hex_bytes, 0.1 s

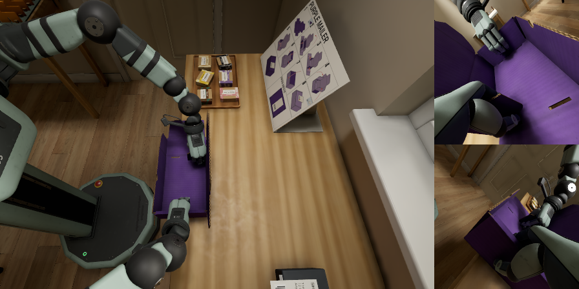R -112 661 121, 0 100 6, -1 -6 100, 12, tips 13 29 103, 17 53 105, 3 55 104, -10 60 101. L -79 683 312, -9 100 -4, -32 1 95, 0, tips 13 -29 103, 17 -40 104, 4 -40 103, -10 -39 102. Base. Camera 1476, 0 88 48, 100 0 0

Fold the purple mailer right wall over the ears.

800800800800800800FE38018157F28057F27FE800800800800800800800800800800800800FFF800800800800800800800800800800800800800800800
